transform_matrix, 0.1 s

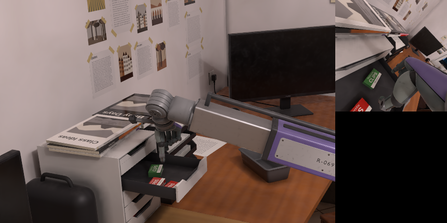R 728 37 261, 0 0 -100, 31 -95 0, 46, tips 15 3 122, 15 92 122, 7 36 86, -9 31 78, -18 32 70. Camera 82 1229 846, 44 -84 -31, -89 -45 -6
matrix: 0.950 0.312 -0.001 0.728 0.312 -0.950 0.001 0.037 0.000 -0.001 -1.000 0.261; gripper: 0.046; thumb: 0.015 0.003 0.122; index: 0.015 0.092 0.122; middle: 0.007 0.036 0.086; ring: -0.009 0.031 0.078; little: -0.018 0.032 0.070

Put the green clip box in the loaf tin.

matrix: 0.950 0.312 -0.001 0.731 0.312 -0.950 0.001 0.036 -0.001 -0.001 -1.000 0.258; ring: -0.009 0.031 0.079; little: -0.017 0.032 0.070
